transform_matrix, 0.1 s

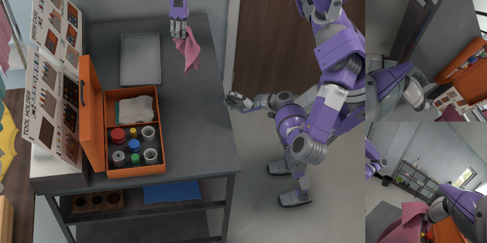R 583 -47 1178, 6 34 -94, 16 93 34, 0, tips 15 37 126, 22 50 126, 2 48 126, -13 47 122. L 410 58 915, 85 -42 31, -28 14 95, 41, tips 15 -19 124, 21 -75 125, 4 -75 125, -12 -75 122. Base. Camera 718 1292 2507, -6 -58 -81, -99 12 -2
right matrix: -0.985 0.160 0.059 0.583 0.171 0.926 0.338 -0.047 -0.001 0.343 -0.939 1.178; gripper: 0.000; thumb: 0.015 0.037 0.126; index: 0.022 0.050 0.126; middle: 0.002 0.048 0.126; ring: -0.013 0.047 0.122
left matrix: 0.447 -0.277 0.851 0.410 0.895 0.143 -0.423 0.058 -0.004 0.950 0.312 0.915; gripper: 0.041; thumb: 0.015 -0.019 0.124; index: 0.021 -0.075 0.125; middle: 0.004 -0.075 0.125; ring: -0.012 -0.075 0.122
base: 0.000 0.000 0.000

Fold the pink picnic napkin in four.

right matrix: -0.985 0.160 0.060 0.583 0.171 0.926 0.338 -0.047 -0.001 0.343 -0.939 1.178; thumb: 0.019 0.070 0.111; index: 0.019 0.032 0.117; middle: 0.005 0.039 0.121; ring: -0.013 0.048 0.122
